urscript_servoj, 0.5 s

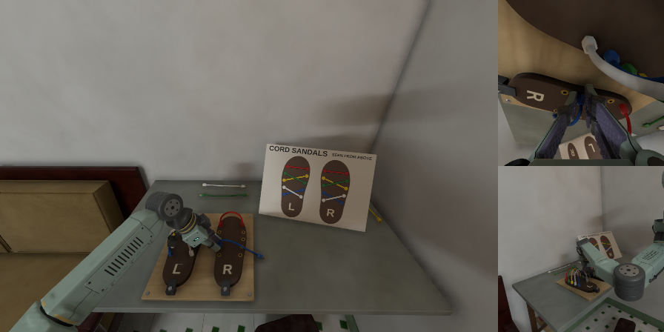R joints -95 78 84 120 81 81 -141, 617 148 49, 19 -39 -90, 89 45 -1, 12. Torso joints 618. Base. Camera 244 6 609, 84 6 -54, 7 -100 0
servoj([-1.6545, 1.3631, 1.4669, 2.0925, 1.4119, 1.4141, -2.4630])
rq_move(230)
set_torso([0.618])
set_base([0.000, 0.000, 0.0000])

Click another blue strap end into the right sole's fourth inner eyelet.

servoj([-1.6411, 1.3763, 1.4629, 2.0925, 1.4144, 1.4182, -2.4784])
rq_move(198)
set_base([0.000, 0.000, -0.0001])
